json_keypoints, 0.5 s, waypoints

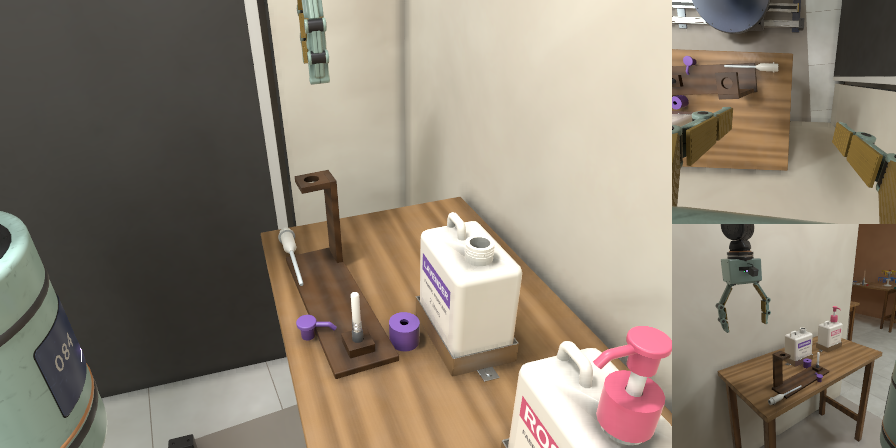R 578 360 338, 0 -1 -100, 10 99 -1, 148. Camera 408 -598 578, 16 84 -51, 97 -23 -7
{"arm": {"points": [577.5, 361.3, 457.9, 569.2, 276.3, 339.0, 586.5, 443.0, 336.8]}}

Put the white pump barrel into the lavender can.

{"arm": {"points": [551.8, 363.9, 390.9, 535.0, 319.7, 272.8, 574.0, 394.3, 269.4]}}
